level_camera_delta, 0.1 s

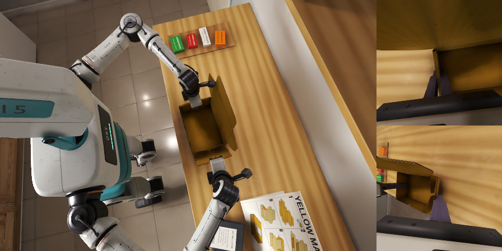R 47 889 142, -5 86 50, 22 50 -84, 0. L -33 964 428, 7 100 3, 27 1 -96, 9. Base. Camera 1852, -7 94 32, 100 8 0

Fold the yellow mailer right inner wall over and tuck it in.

R502509498508500502540 L500507497500500501491 B500500500
